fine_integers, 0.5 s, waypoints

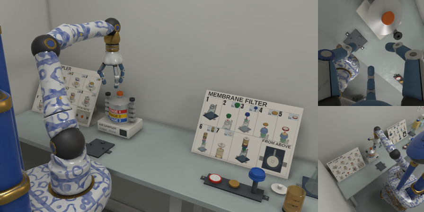R 449 201 290, 2 1 -100, 53 -85 0, 69, tips 0 -43 146, 37 21 147, -37 21 146. Base. Camera -411 -763 724, 72 58 -39, 64 -77 4
44939,20122,29030,-30181,-8604,-349,6906,0,-4280,14643,3679,2147,14670,-3657,2106,14614,0,0,0

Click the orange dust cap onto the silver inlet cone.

44446,19890,29048,-30159,-8583,-164,6949,0,-4250,14650,3713,2178,14674,-3686,2136,14619,4,11,1
